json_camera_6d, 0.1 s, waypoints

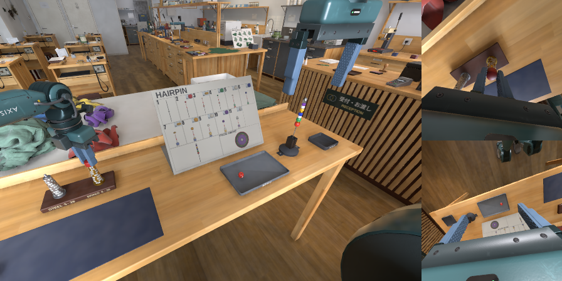R 195 -107 328, 0 81 59, -93 21 -29, 110. L -374 61 538, 0 80 60, 95 18 -23, 23. Base. Camera 476, 0 -81 -59
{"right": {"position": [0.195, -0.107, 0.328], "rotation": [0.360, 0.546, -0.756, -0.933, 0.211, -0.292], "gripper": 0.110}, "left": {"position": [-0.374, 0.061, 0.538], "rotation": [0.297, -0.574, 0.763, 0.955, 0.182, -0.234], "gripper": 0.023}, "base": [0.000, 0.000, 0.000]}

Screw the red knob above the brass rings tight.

{"right": {"position": [0.195, -0.107, 0.327], "rotation": [0.361, 0.547, -0.756, -0.933, 0.211, -0.292], "gripper": 0.110}, "left": {"position": [-0.374, 0.063, 0.537], "rotation": [0.827, -0.328, 0.457, 0.563, 0.490, -0.666], "gripper": 0.013}, "base": [0.000, 0.000, 0.000]}
